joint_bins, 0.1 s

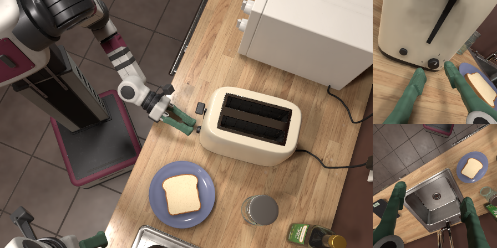R joints 104 -1 17 -157 113 -152, 526 56 1300, 0 0 -100, 0 100 0, 100. L joints -32 9 89 -108 -30 -2, 305 389 952, 78 58 -24, 55 -44 71, 36. Torso joints 922. Camera 545 277 1982, -23 10 -97, 39 92 0

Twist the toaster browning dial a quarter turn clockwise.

129 128 126 128 127 128 255 131 130 125 131 128 127 91 128
